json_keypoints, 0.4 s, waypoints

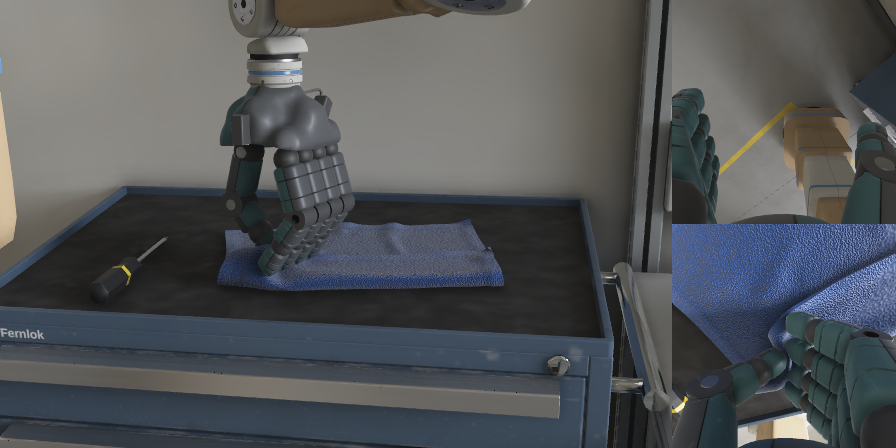R 293 -555 43, -9 7 -99, -89 -45 5, 0, tips 0 -11 176, 43 12 181, 14 12 181, -14 12 181, -43 12 181. L 652 241 98, 0 0 -100, 0 -100 0, 156, tips 0 97 180, 43 -93 183, 14 -93 183, -14 -93 183, -43 -93 183. Camera -586 -41 407, 79 -53 -32, -56 -82 -3
{"right": {"points": [303.5, -563.1, 162.0, 301.7, -550.5, 42.2, 283.9, -559.5, 43.2], "thumb": [0.0, -11.1, 176.0], "index": [42.7, 12.5, 181.4], "middle": [14.2, 12.5, 181.5], "ring": [-14.2, 12.5, 181.5], "little": [-42.7, 12.4, 181.4]}, "left": {"points": [652.2, 241.0, 217.9, 651.9, 153.1, 97.7, 651.9, 329.5, 98.1], "thumb": [0.0, 96.6, 180.2], "index": [42.7, -93.4, 183.4], "middle": [14.2, -93.4, 183.4], "ring": [-14.2, -93.4, 183.4], "little": [-42.7, -93.4, 183.4]}}

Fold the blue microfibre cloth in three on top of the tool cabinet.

{"right": {"points": [304.9, -563.5, 172.9, 303.3, -550.9, 53.1, 285.5, -559.9, 54.1], "thumb": [0.0, 6.6, 166.7], "index": [42.7, 4.7, 178.6], "middle": [14.2, 4.7, 178.6], "ring": [-14.2, 4.7, 178.6], "little": [-42.7, 4.7, 178.6]}, "left": {"points": [652.2, 240.8, 217.9, 652.0, 153.0, 97.6, 652.0, 329.4, 98.1]}}
